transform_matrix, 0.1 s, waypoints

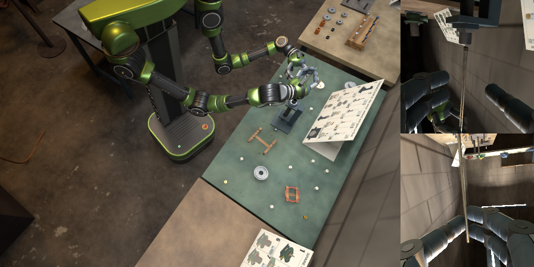R 592 366 1201, -14 99 -7, -99 -14 1, 0, tips 0 -9 145, 12 7 146, -12 7 146. L 520 452 1014, 71 -71 -1, 71 71 3, 40, tips 0 29 145, 12 -28 146, -12 -28 146. Base. Camera 795 -404 2042, -32 24 -92, 64 77 -2
right matrix: 0.000 -0.991 -0.137 0.592 -0.068 -0.136 0.988 0.366 -0.998 0.010 -0.067 1.201; gripper: 0.000; thumb: 0.000 -0.009 0.145; index: 0.012 0.007 0.146; middle: -0.012 0.007 0.146
left matrix: 0.014 0.708 0.707 0.520 0.033 0.706 -0.708 0.452 -0.999 0.033 -0.014 1.014; gripper: 0.040; thumb: 0.000 0.029 0.145; index: 0.012 -0.028 0.146; middle: -0.012 -0.028 0.146
base: 0.000 0.000 0.000

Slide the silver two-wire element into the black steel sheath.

right matrix: -0.001 -0.991 -0.137 0.592 -0.055 -0.137 0.989 0.366 -0.999 0.008 -0.054 1.202; thumb: 0.000 -0.001 0.141; index: 0.012 0.001 0.143; middle: -0.012 0.001 0.143
left matrix: 0.006 0.708 0.706 0.521 0.028 0.706 -0.708 0.452 -1.000 0.024 -0.015 1.014
